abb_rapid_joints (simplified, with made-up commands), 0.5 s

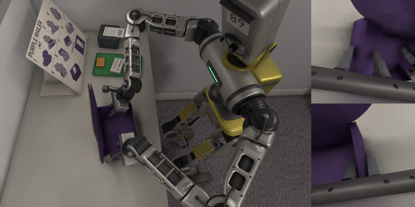R joints 89 32 -113 108 47 -66 93, 494 -108 20, 53 -1 -85, -2 -100 0, 17. L joints 77 45 -86 106 76 -62 62, 481 106 68, 27 -34 -90, -4 -94 35, 43. Torso joints 367. Base. Camera 495 419 892, -21 -50 -84, -96 27 8
T_ROB_R: MoveAbsJ [88.5,31.7,-112.8,107.9,46.8,-65.8,93.2], v10, fine, tool0;
T_ROB_R: g_MoveTo 17.4;
T_ROB_L: MoveAbsJ [76.7,44.9,-85.9,105.5,75.6,-61.9,62.2], v10, fine, tool0;
T_ROB_L: g_MoveTo 42.6;
Set_torso [367.2];
Set_base [0.0,0.0,0.0];

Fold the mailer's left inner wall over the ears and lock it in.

T_ROB_R: MoveAbsJ [86.6,31.2,-114.0,106.7,42.8,-65.1,95.2], v20, fine, tool0;
T_ROB_L: MoveAbsJ [80.0,34.9,-94.7,105.5,55.6,-72.7,75.8], v80, fine, tool0;
T_ROB_L: g_MoveTo 39.6;
Set_torso [365.8];
